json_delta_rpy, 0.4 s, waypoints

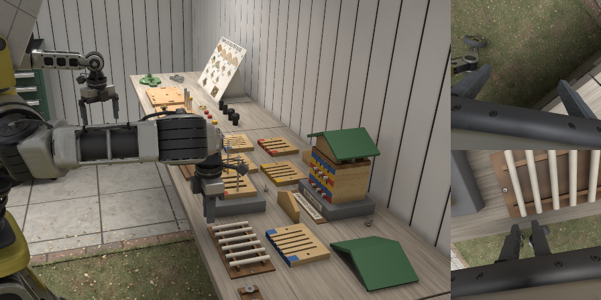R 441 -249 63, 0 0 -100, -34 -94 0, 20. L 430 411 133, 0 0 -100, 99 11 0, 110. Base. Camera -97 -1011 666, 56 72 -41, 80 -61 1

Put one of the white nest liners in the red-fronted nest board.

{"right": {"position": {"x": 6.5, "y": -1.2, "z": -27.9}}, "left": {"rotation": {"roll": 0.0, "pitch": 0.1, "yaw": 0.0}}}
